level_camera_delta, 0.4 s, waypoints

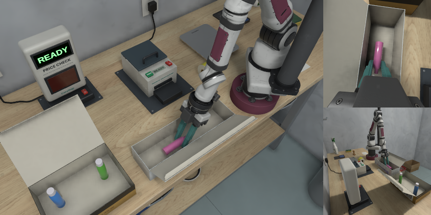R 61 752 461, -29 93 -22, -61 0 79, 23. Camera 791, 0 79 62, 100 0 0

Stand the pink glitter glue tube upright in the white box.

R508485506517500477497
